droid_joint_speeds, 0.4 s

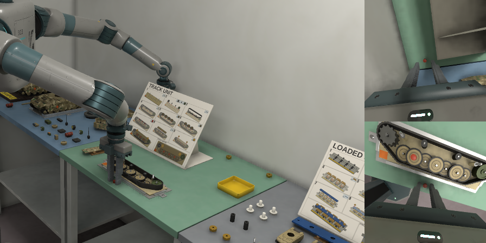R joints 75 14 -118 103 -114 64 42, 468 -18 814, 0 0 -100, 83 -56 0, 29. L joints 72 61 -102 67 -87 61 -39, 593 607 859, 0 0 -100, -70 -72 0, 40. Torso joints 844. Base. Camera 731 -1581 1658, -1 94 -35, 100 4 8

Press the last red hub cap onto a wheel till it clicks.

[0.00, 0.00, 0.00, 0.00, 0.01, 0.01, 0.00, 1.00, 0.00, 0.00, 0.00, 0.00, 0.00, 0.00, 0.00, 0.69, 0.000, 0.000, 0.000, 0.000]
